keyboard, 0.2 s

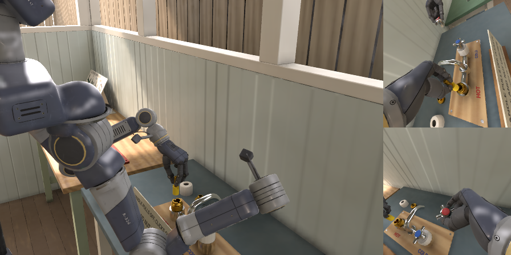R 159 520 823, -42 70 57, 80 0 59, 12, tips 15 27 124, 15 64 125, 6 45 62, -10 43 55, -22 42 51. L -57 583 1040, 2 100 -3, -88 3 47, 1, tips 15 -39 124, 24 -57 126, 6 -53 124, -10 -43 56, -22 -41 51. Base. Camera 740, 0 35 94, 100 0 0

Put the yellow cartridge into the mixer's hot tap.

R> x12 L> d3 f10 s4 e2 x1
